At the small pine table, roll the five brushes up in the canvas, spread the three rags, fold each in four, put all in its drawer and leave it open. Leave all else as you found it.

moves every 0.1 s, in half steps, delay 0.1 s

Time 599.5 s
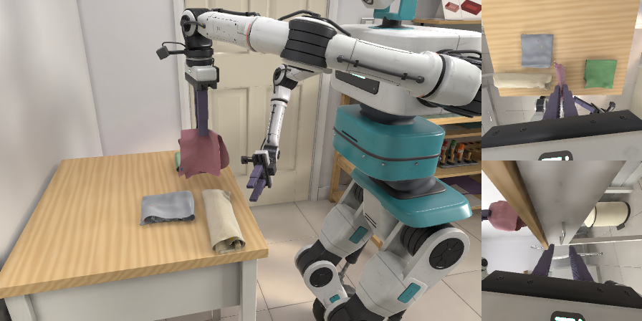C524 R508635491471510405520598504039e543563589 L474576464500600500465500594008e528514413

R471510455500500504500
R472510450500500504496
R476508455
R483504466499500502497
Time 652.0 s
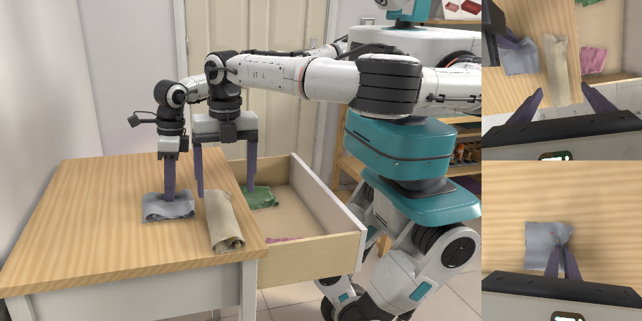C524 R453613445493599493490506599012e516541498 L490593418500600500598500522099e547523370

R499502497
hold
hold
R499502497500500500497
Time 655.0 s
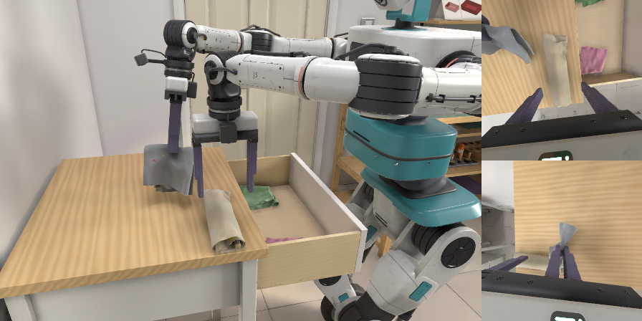C524 R458579447489598483487516598009e510526516 L490593418500600500598500522099e547523370

R525476532502496497500
R533488527502496497500
R541496520500496496500
R553500520501496494500
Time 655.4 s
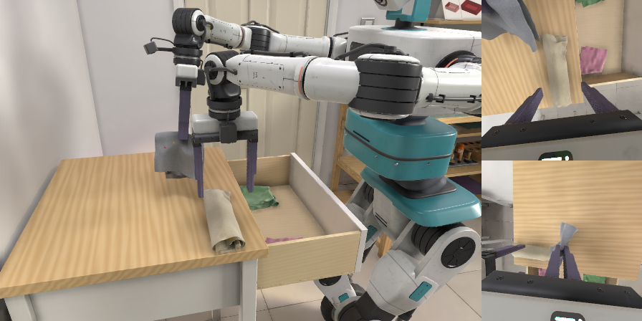C524 R464574453491598484485515598009e509524525 L490593418500600500598500522099e547523370

R562502521
R568502523502498497500
R573500523501496494500
R577500523501496494500
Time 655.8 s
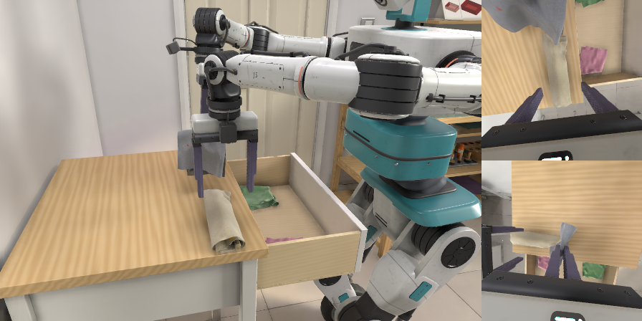C524 R478574458494599484483514597009e509525535 L490593418500600500598500522099e547523370

R577500523501496494500
R576500521
R573500518503498495500
R567500517503496495500
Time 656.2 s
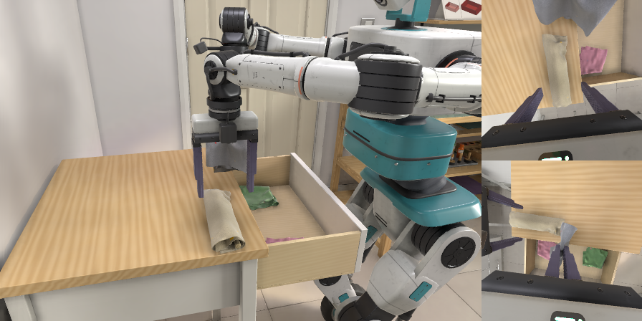C524 R495574463497599485481514597009e510526544 L490593418500600500598500522099e547523370

R559500515
R555506510500498496500
R552512506
R551518501500498496500
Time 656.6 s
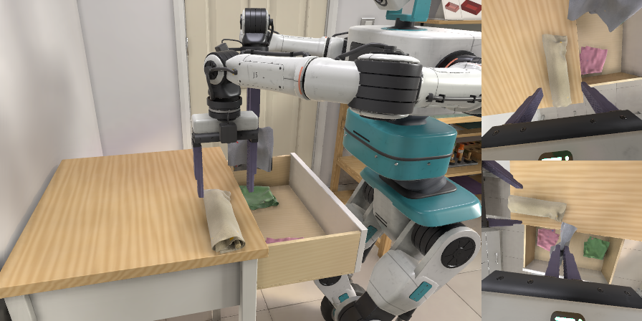C524 R508575466500599486479514597009e511527548 L490593418500600500598500522099e547523370

R550526498499498495500
R547532496
R541536494499498497500
R530536493
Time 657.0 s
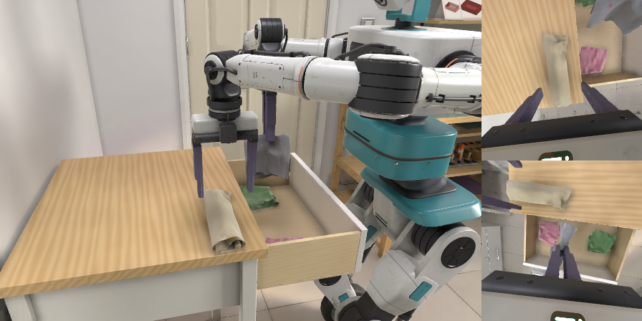C524 R518581465502599485479515597009e511530549 L490593418500600500598500522099e547523370

R520536491499500497500
R510536492
R504536493
R501538494498500499500
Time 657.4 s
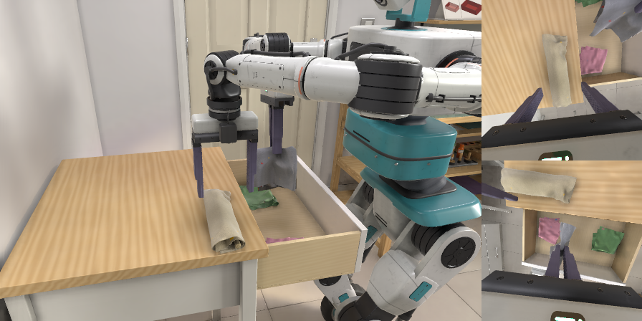C524 R522589463503599485479516596009e511534547 L490593418500600500598500522099e547523370

R500542493
R500544493
R502544492
R501542494
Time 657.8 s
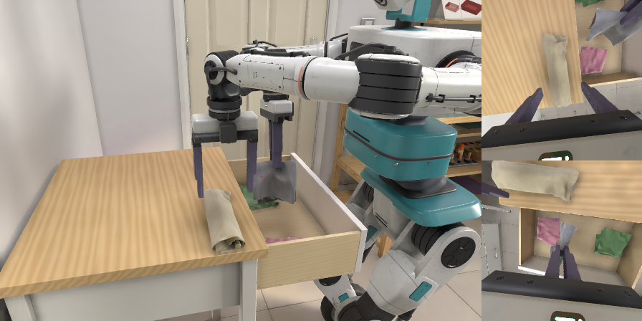C524 R522599462504599484479516596009e511539547 L490593418500600500598500522099e547523370

R500538496497500501500
R501534494e503510499
R500528496
R499520497
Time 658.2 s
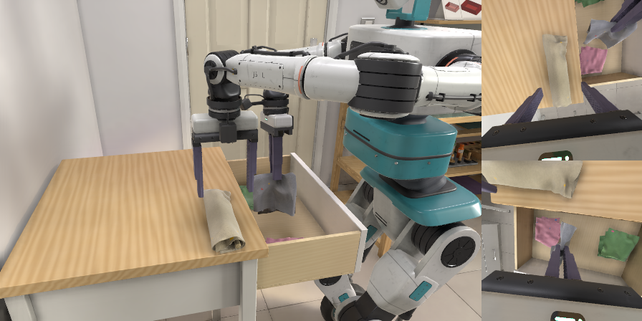C524 R523607460504599483479517596009e511543547 L490593418500600500598500522099e547523370

R501514498
hold
hold
hold
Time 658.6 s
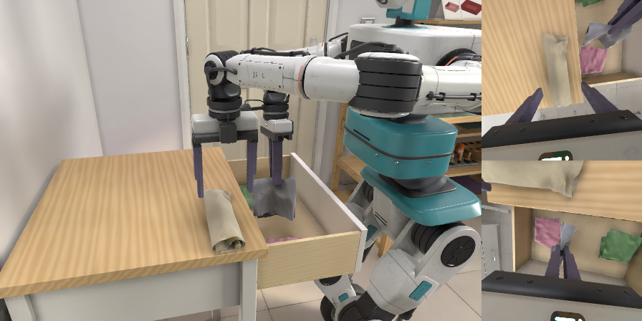C524 R523610460504598483479517596009e512544546 L490593418500600500598500522099e547523370

hold
hold
hold
hold
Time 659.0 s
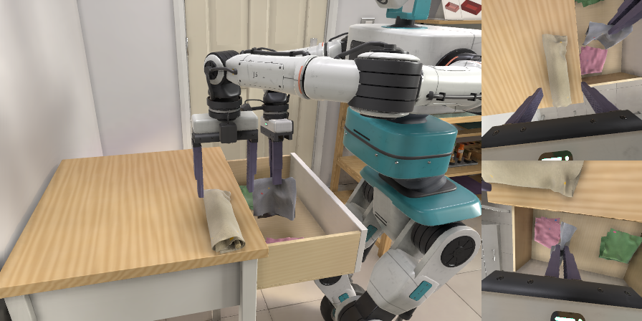C524 R523609460504598483479517596009e512544546 L490593418500600500598500522099e547523370

hold
hold
hold
R500510500498500499500
R501522498496500500500
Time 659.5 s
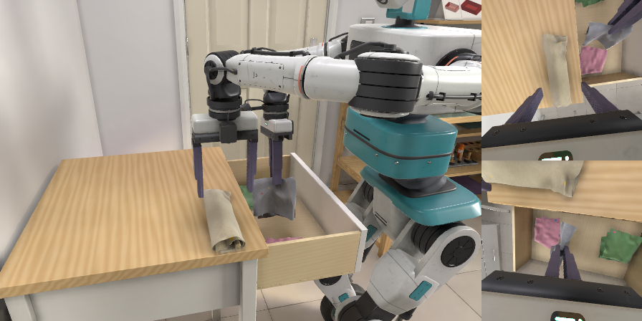C524 R523609460504598483479517596009e512544546 L490593418500600500598500522099e547523370

R501536498494500499500
R501544498492500498500
R500544500491500499500
R498540499491500499500
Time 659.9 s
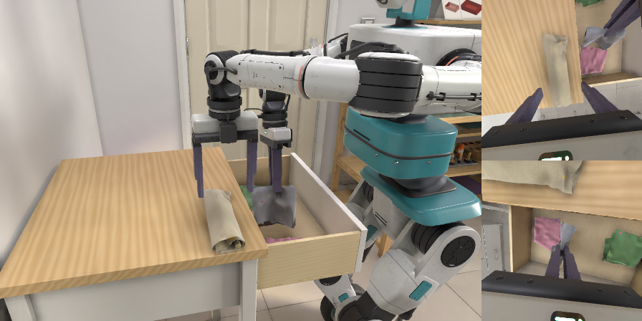C524 R523615460505598480479521595009e513549549 L490593418500600500598500522099e547523370

R498534503492500498500
R497528510494500499500
R495522516496500500500
R494520522496500500500
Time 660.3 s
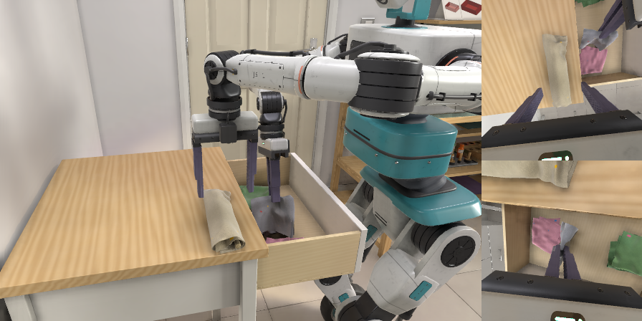C524 R522624461506596473479527594009e516554554 L490593418500600500598500522099e547523370

R493518526
R494516529
R492512533
R493512535
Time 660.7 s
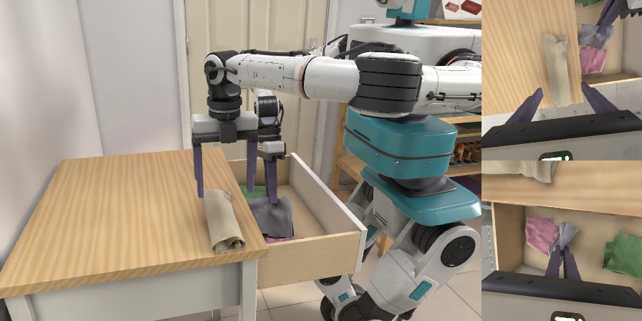C524 R521628466506596471479529593009e519555560 L490593418500600500598500522099e547523370

R494512534
R493514531
R493516526
R493518524
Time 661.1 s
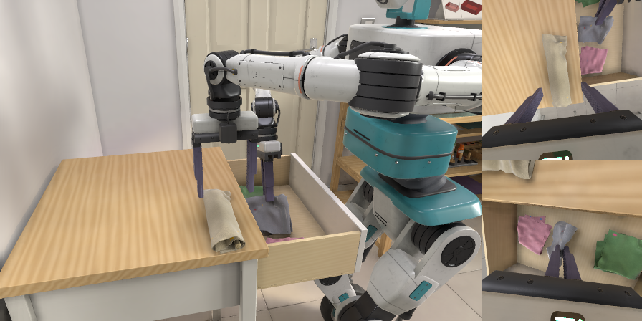C524 R519631473506596471479529593009e522555567 L490593418500600500598500522099e547523370

R495520520502500501500
R495522520
R496522519503500499500
R494522517
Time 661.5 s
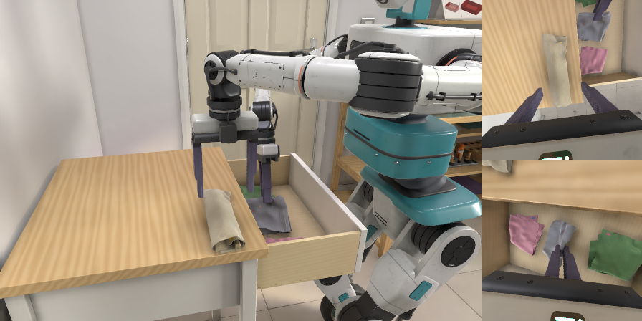C524 R518636478506596472479529593009e525555570 L490593418500600500598500522099e547523370

R493526519502500501500
R494528522503500502500e505500508
R495528520
R495526516502500501500
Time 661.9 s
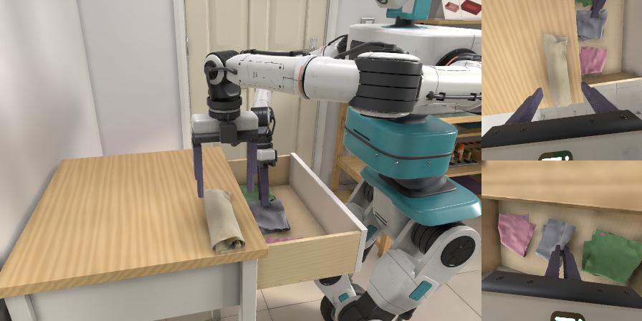C524 R517641483506596474479527594009e526556572 L490593418500600500598500522099e547523370

R498524511
R499518506502500501500
R500516504
R499514502503502499500
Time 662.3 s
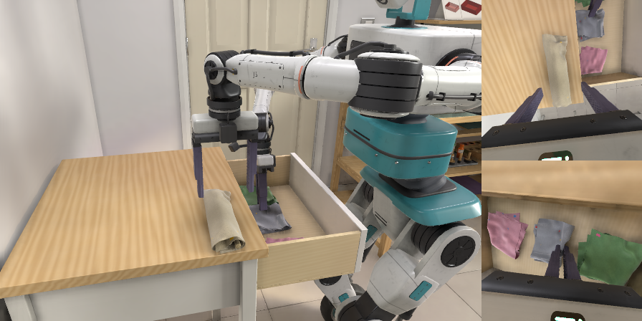C524 R516646485505597475479526594009e527558572 L490593418500600500598500522099e547523370

R499510502
R499506502502500501500
hold
hold
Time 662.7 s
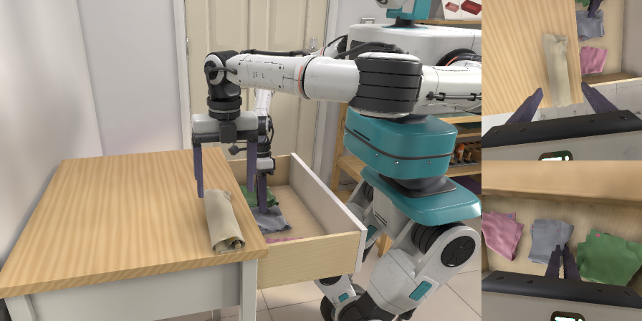C524 R516649486505597476479524595009e527559571 L490593418500600500598500522099e547523370

hold
L498506499
R500498500500500500513 L497512501500500500497
L497522501500500500509
R500496500500500500515 L496528500
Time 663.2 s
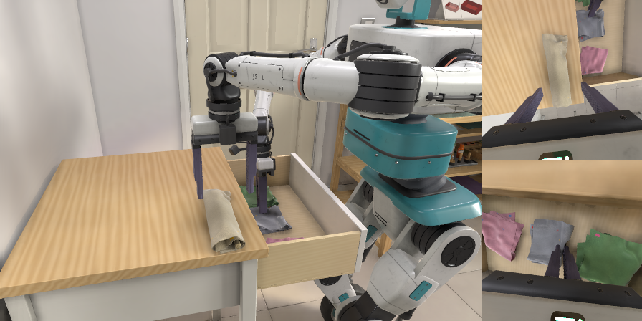C524 R516649486505597477479524595009e527559571 L490594418500600500598500522099e547523370

R499494502 L493534500
R498494503 L493536500
R500492504 L496534500500500500497
R500488504 L497532501
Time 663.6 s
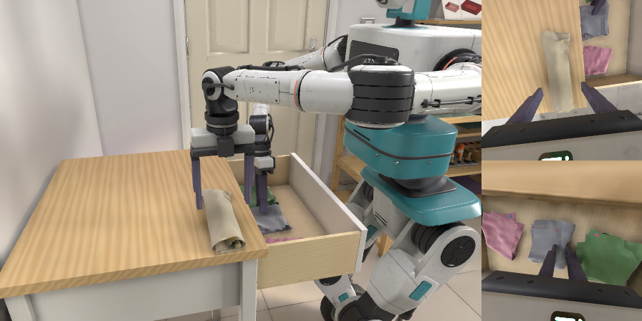C524 R516648486505597477479524595024e527558572 L489602418500600500598500522098e546527371

R499484506 L498530499
R499482509500500500505 L498528499e499508502
R498480511 L500528500502500501509e501506498
R498480511 L502528501502500501497
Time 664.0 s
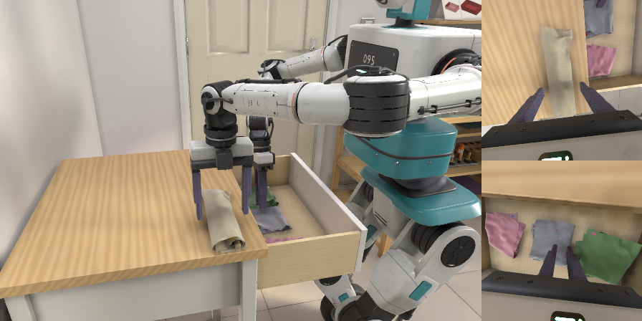C524 R516644488505597476479524595024e527556574 L488609418500600500598500522093e546530371

R497478510500500500497 L500522500500500500500
R498474511 L500514500
R499470513498500499500 L500506500
R497468517498500499503 L500502500500500500497
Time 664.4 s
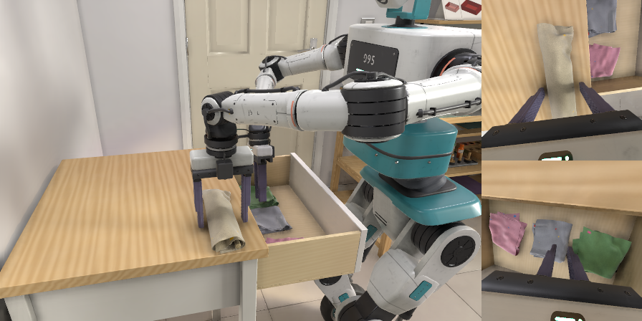C524 R515639490505597476479524595026e529553576 L488613418500600500598500522090e545532371

R496462521497500498500 L500500500
R499458525494500499505 L500500500500500500497
R499452529489500498500
R497448531489500498500 L502500501500500500497
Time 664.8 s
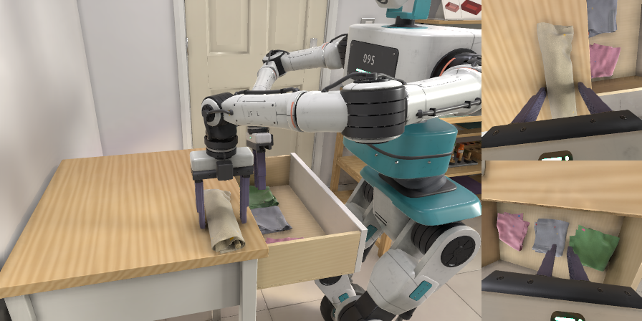C524 R515632494506596474479526594028e533549582 L488614418500600500598500522084e545533371

R496446533489498495500
R500444535489498495504 L500500500500500500497
R500444535488500497500 L500500500
R500444535488500497500 L502500501500500500497
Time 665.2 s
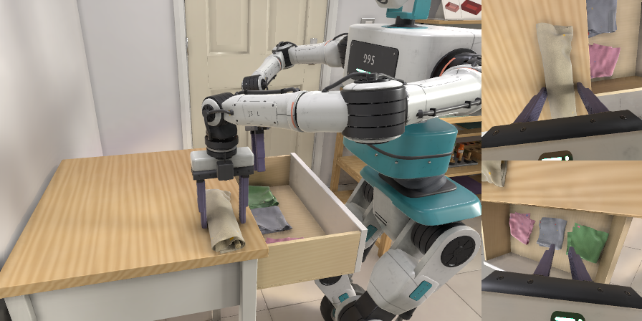C524 R514619502508593465479536591035e542542592 L489614419500600500598500522078e545533371

R498446534486500496500
R499450532487500494504 L503500499500500500497
R499454529489500495500
R498458527489500498500 L500500500500500500497
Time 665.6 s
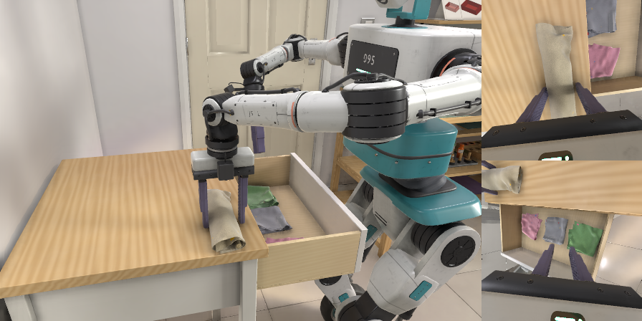C524 R514607509510589456481545587039e553537599 L489614419500600500598500522072e546533371

R500466523492500498500 L502500501
R500472519492500498500 L502500501500500500497
R499480513 L503500499
R499488509497500498500 L503500499500500500497
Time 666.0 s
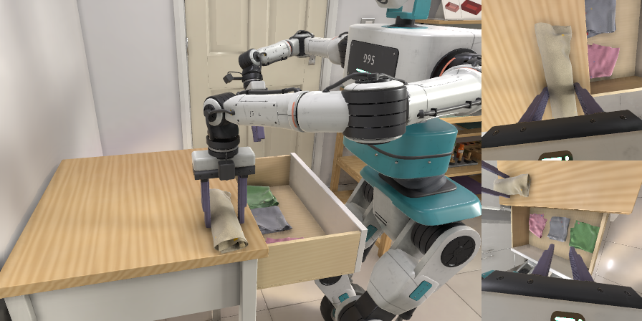C524 R514599515511586449481552584039e559534602 L489614419500600500598500522066e546533371

R500494504
L500500500500500500497
hold
L500500500500500500497
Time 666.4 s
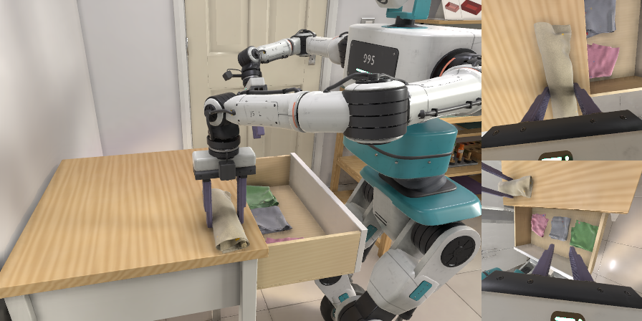C524 R514597516512585448482553583039e561534602 L490614419500600500598500522060e546533371

hold
hold
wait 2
L500500500
L500498500
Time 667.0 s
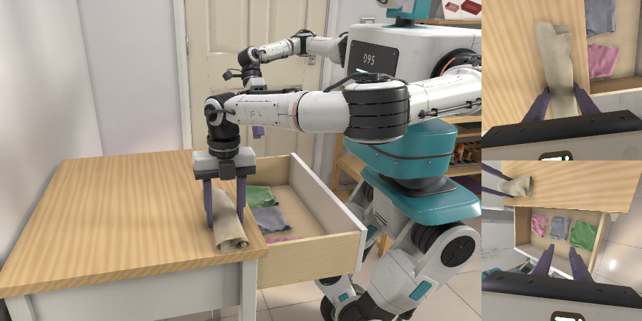C524 R514597516512585448482553583039e561534602 L490613419500600500598500522059e546532371

L500496500
L500494500
L500492500
L500490500500500500497
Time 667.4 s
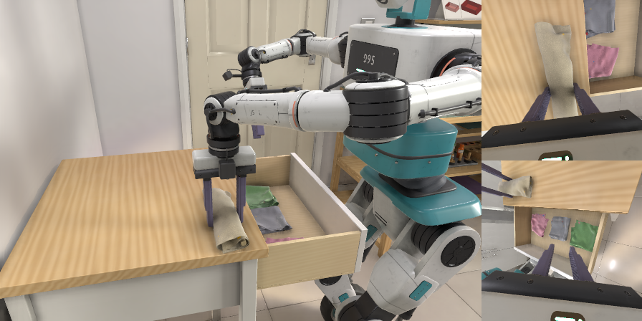C524 R514597516512585448482553583039e561534602 L490613419500600500598500522057e546532371

L500490500
L500490500
L500488500500500500496
L502486501
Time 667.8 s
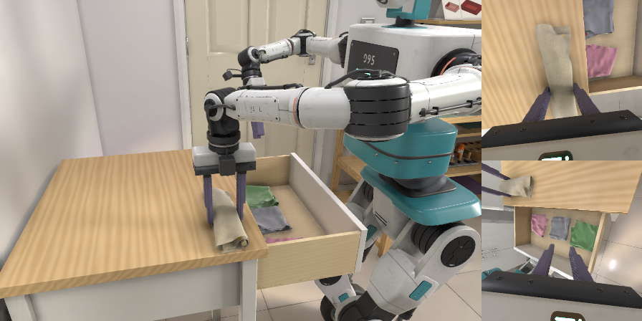C524 R514597516512585448482553583039e561534602 L490611419500600500598500522056e546531370

L502484501500500500497
L502482501
L504484500500500500497
L504486500
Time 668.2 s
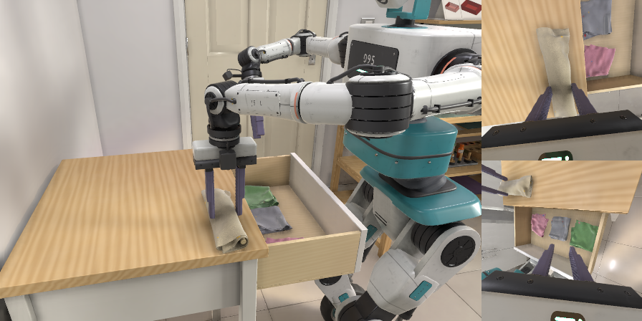C524 R514597516512585448482553583039e561534602 L490607419500600500598500522050e546530370

L502488501500500500497
L502492501
L500496500500500500497
hold
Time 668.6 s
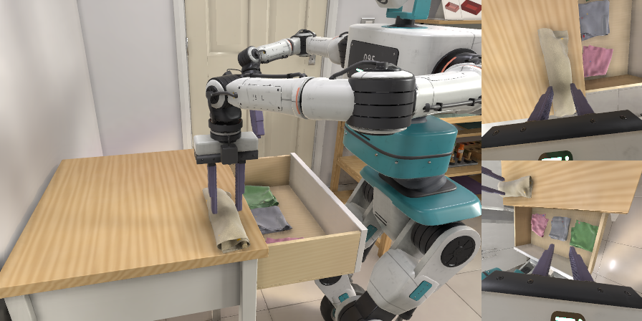C524 R514597516512585448482553583039e561534602 L491605419500600500598500522044e547529369

L500500500500500500497
hold
L500500500500500500497
hold
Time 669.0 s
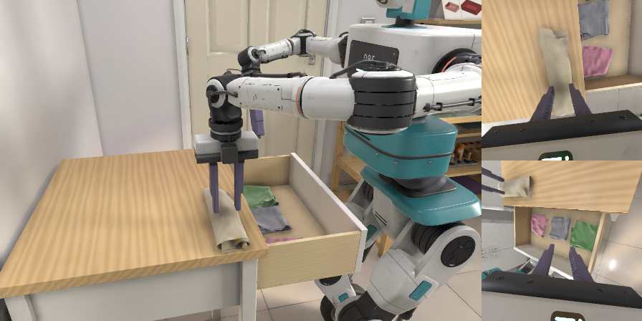C524 R514597516512585448482553583039e561534602 L491604419500600500598500522038e547528369

L500500500500500500497
hold
L500500500500500500497
hold
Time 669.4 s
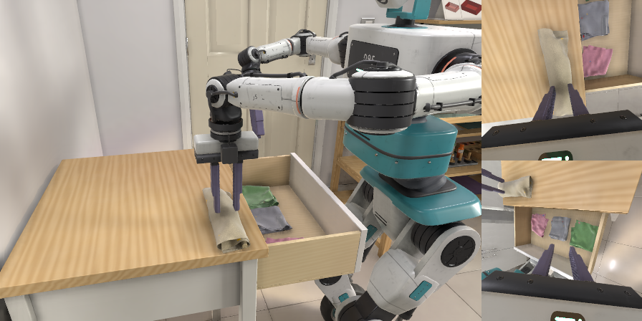C524 R514597516512585448482553583039e561534602 L491604419500600500598500522032e547528369

L500500500500500500497
hold
L500500500500500500497
hold
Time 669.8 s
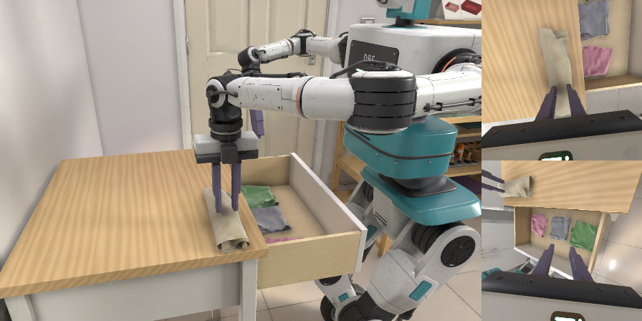C524 R514597516512585448482553583039e561534602 L491604419500600500598500522026e547528369

L500500500500500500497
hold
L500500500500500500497
hold
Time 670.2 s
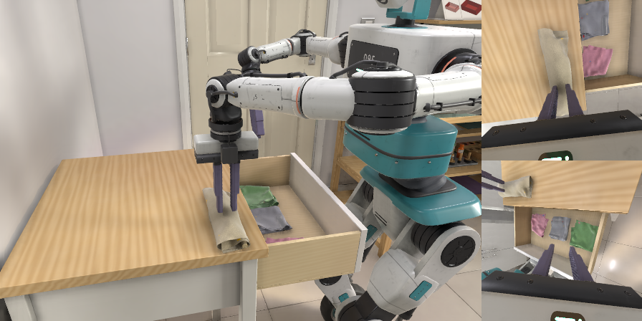C524 R514597516512585448482553583039e561534602 L491604419500600500598500522020e547528369

L500500500500500500497
hold
L500500500500500500497
hold
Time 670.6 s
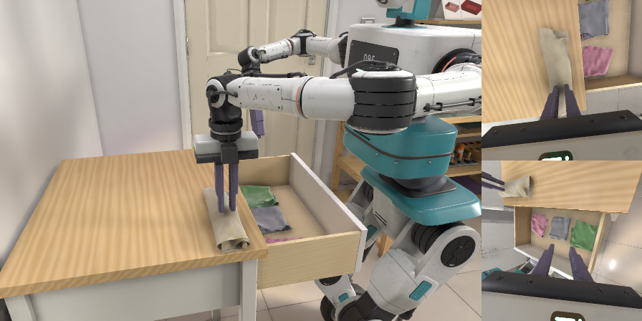C524 R514597516512585448482553583039e561534602 L491604419500600500598500522014e547528369

L500500500500500500497
hold
L500500500500500500497
hold
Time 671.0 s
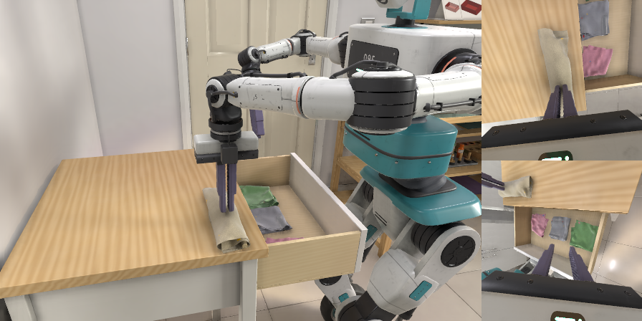C524 R514597516512585448482553583039e561534602 L491604419500600500598500522007e547528369

L500500500500500500540
L500500500500500500540
L500500500500500500540
L500500500500500500540
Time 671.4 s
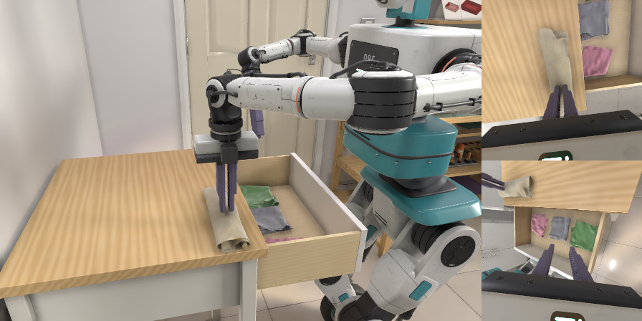C524 R514597516512585448482553583039e561534602 L491604419500600500598500522019e547528369

L500500500500500500540
L500500500500500500531
hold
hold
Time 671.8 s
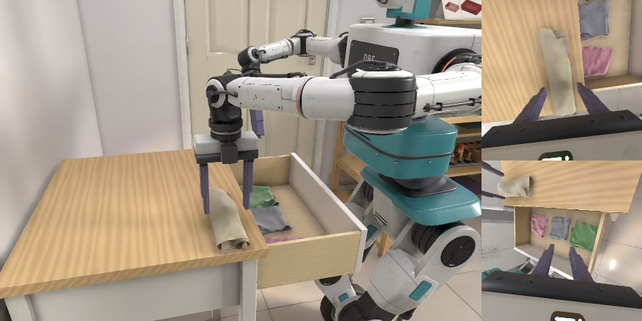C524 R514597516512585448482553583039e561534602 L491604419500600500598500522080e547528369

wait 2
L500506500
L500512500
L500520500
L498526499
L498530499
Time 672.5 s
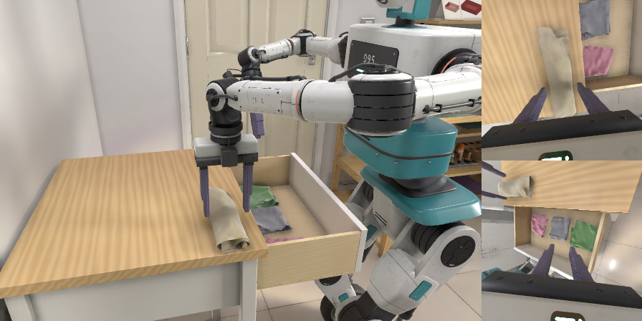C524 R514597516512585448482553583039e561534602 L491606419500600500598500522080e547530369

L500528500e496508507
L499520502
L499512502
L500508500
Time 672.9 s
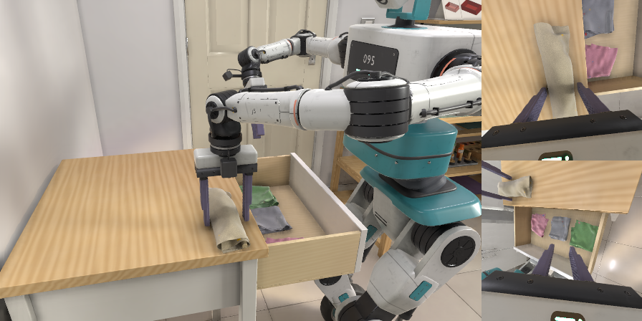C524 R514597516512585448482553583039e561534602 L490613419500600500598500522080e546532370

hold
hold
L500500500500500500493
hold
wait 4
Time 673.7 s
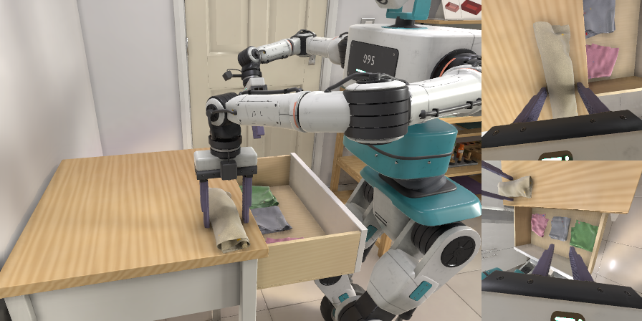C524 R514597516512585448482553583039e561534602 L490614419500600500598500522080e546532370

hold
hold
L500500500500500500494
hold
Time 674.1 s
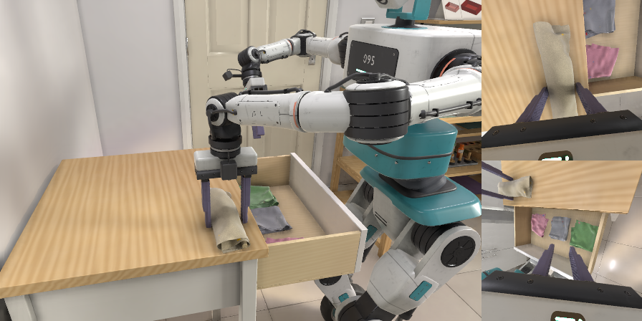C524 R514597516512585448482553583039e561534602 L490614419500600500598500522073e546532370

hold
hold
L500500500500500500497
L500500500500500500496
hold
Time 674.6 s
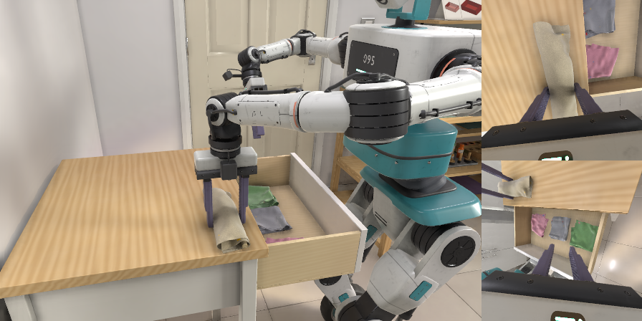C524 R514597516512585448482553583039e561534602 L490614419500600500598500522064e546532370

L500500500500500500497
hold
L500500500500500500497
hold
